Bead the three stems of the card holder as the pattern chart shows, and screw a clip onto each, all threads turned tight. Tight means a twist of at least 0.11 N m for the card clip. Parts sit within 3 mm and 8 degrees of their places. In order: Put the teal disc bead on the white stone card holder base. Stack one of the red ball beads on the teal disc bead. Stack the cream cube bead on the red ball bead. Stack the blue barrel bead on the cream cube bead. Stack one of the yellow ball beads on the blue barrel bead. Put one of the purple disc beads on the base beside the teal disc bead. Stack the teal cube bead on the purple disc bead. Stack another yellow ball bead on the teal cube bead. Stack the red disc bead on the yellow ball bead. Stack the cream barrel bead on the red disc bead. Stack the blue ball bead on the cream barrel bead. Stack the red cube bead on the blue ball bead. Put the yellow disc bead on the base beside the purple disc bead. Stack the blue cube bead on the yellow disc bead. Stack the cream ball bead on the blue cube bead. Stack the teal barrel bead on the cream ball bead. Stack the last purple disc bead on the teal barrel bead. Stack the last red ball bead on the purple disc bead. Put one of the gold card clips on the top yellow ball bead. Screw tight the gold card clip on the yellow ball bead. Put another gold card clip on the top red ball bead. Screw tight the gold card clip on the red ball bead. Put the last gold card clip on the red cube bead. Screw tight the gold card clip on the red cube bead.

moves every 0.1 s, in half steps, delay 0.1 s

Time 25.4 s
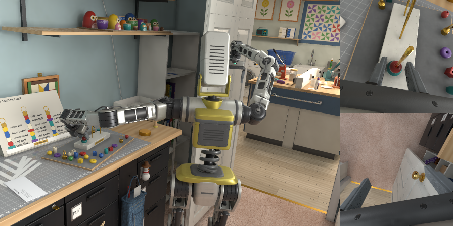C516 R602581725500600500400500501110e636544664 L393661656523574563594501465038e439606582

L486488452494518501500
L481490429489534505500
L480498417487548508495
L484508419487556510500
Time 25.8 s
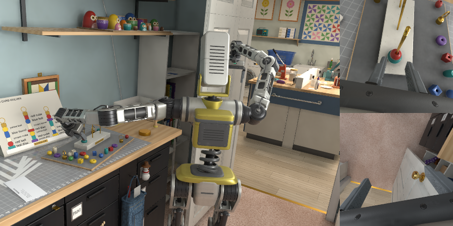C516 R602581725500600500400500501110e636544664 L391659647530577556588500453038e438604584

L487516428487558510500
L491516444489548511500
L493512459491536509500
L495508475493520505500
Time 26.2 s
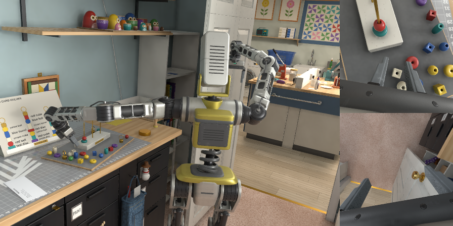C516 R602581725500600500400500501110e636544664 L388661632541584535564501423033e433603593

hold
hold
hold
L500520502
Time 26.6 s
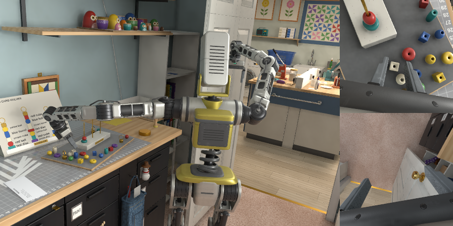C516 R602581725500600500400500501110e636544664 L387662629542586529557500418033e433602595

L500538502
L500542502
L500534500
L500520500
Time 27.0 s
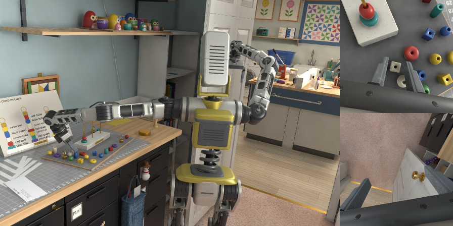C516 R602581725500600500400500501110e636544664 L387668629542586529557500418033e432605597

hold
hold
L500500500500500500467
hold
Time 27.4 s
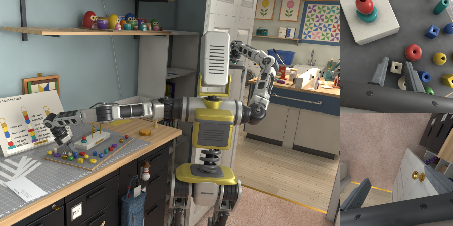C516 R602581725500600500400500501110e636544664 L387671629542586529557500418033e432606598

L498500500
hold
hold
hold
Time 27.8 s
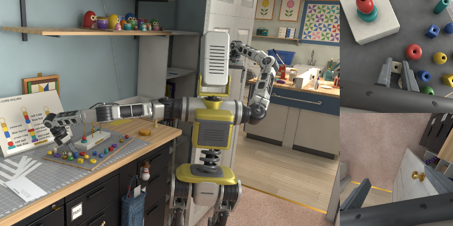C516 R602581725500600500400500501110e636544664 L387671629542586529557500418019e432606598

L503468506500494500500
L506436519500484500500e511478461
L509410539500468500500
L513398560502452500500
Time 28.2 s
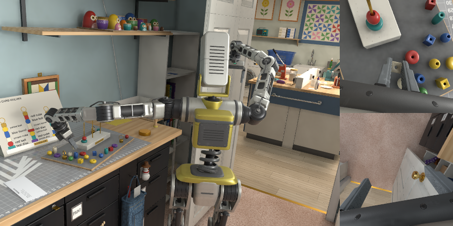C516 R603581725500600500400500501110e636545664 L388662632539586532564500423019e433603594

L513390570502444500500
L513394570502442498500
L513410560502450498500
L510432546502462498500
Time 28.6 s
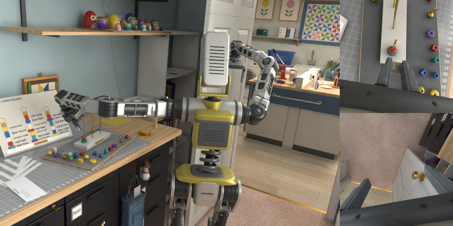C516 R603580725500600500400500501110e636545664 L390643644526586544586500449019e438595584

L505462525502480498500
L501488510
L498500502500498500500e498508500
hold
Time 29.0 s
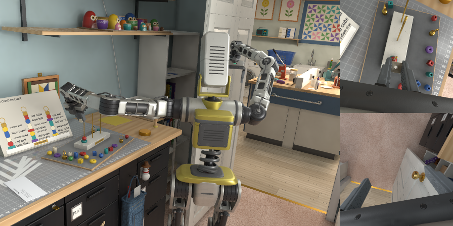C516 R602581725500600500400500501110e636545664 L391633651518585549594500465019e440591582

hold
L508504519
L514508536
L512516530
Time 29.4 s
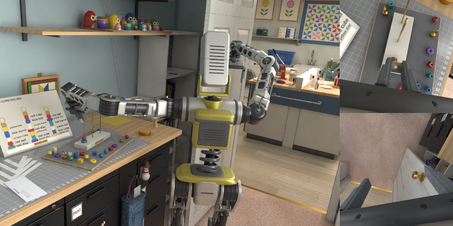C516 R602581725500600500400500501110e636544664 L392634653518586549594500466019e440592582

L504528513
L502552502
L500578500
L500588500
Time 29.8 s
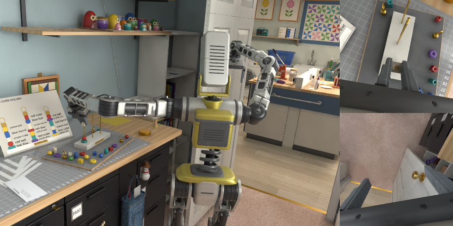C516 R603581725500600500400500501110e636544664 L393642656518586549594500465019e439593583

L500580500500500500514
L500548498
hold
L500502500
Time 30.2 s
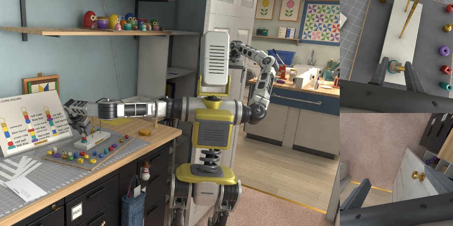C516 R602581725500600500400500501110e636544664 L393656656518585549594500465033e438597583

hold
L498500500
hold
hold
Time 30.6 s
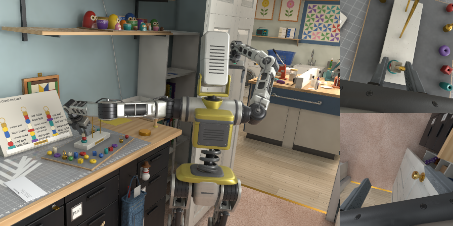C516 R602581725500600500400500501110e636544664 L393656656518586549594500465033e438597584

hold
L492492469500512500500
L485486431500526500500
L490498402500546500500e500512498
L500516389500564500500e493518509
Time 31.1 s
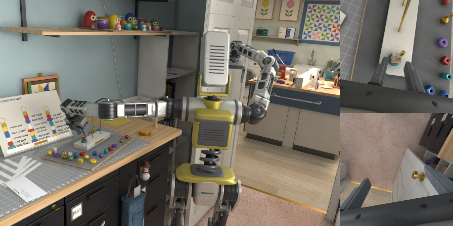C516 R602581725500600500400500501110e636544664 L392655651520586547592500460033e438597583

L508530388498576500500e488516519
L511534395498576500500e485510524
Re498500500 L511530411498566500500e489510523
L509524429498552500500
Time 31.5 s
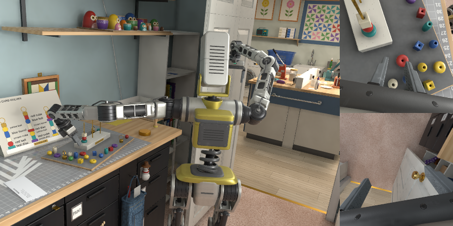C516 R602581725500600500400500501110e636545664 L392659626541586530559501419033e437600586

L505514458500530500500
hold
L500500500498502500500
hold
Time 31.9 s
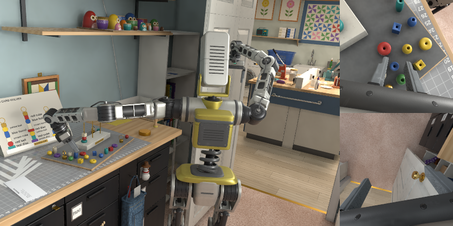C516 R602581725500600500400500501110e636544664 L394662616548586520537501407033e436601588

hold
L498520500
L500536500
L500540500
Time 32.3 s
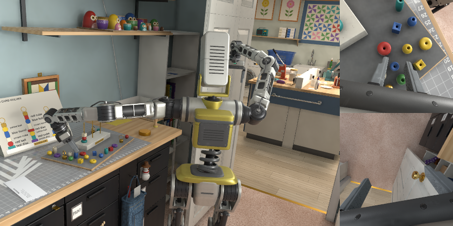C516 R603581725500600500400500501110e636544664 L393664616548586519537500407033e435602589

L500532500
L500518500
L500506500
hold
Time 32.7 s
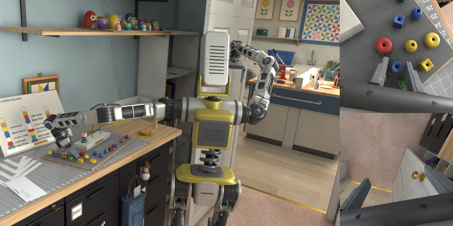C516 R602581725500600500400500501110e636544664 L394670616548586519537500407033e435605590

L500500500500500500467
hold
hold
hold
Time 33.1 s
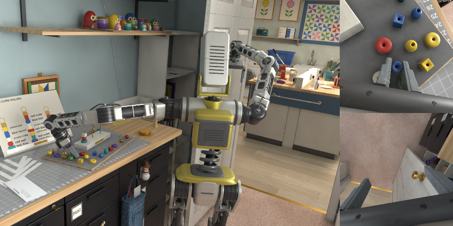C516 R602581725500600500400500501110e636544664 L394671616548586519537500407020e435605590

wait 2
L499474506500496500500
L498446518500488500500
L498428544500468500500
L497422570502450500500
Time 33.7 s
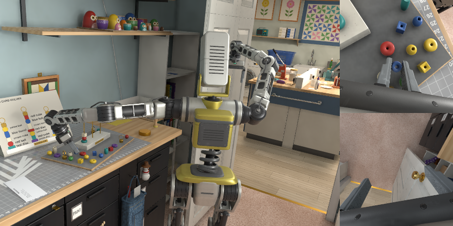C516 R602581725500600500400500501110e636544664 L393663619546586522543500410020e435602589

L495418584502442500500
L493418586500438500500e513478477
L493418586500438498500
L494420582502440498500
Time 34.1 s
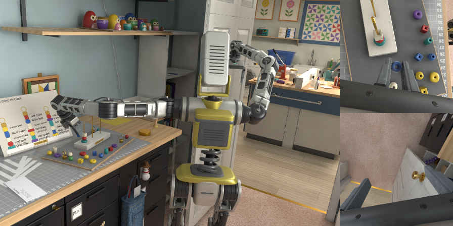C516 R602580725500600500400500501110e636544664 L392646637533586539577500436020e438596583

L493434568502448500500
L496452550502462500500
L499474526500480498500
hold
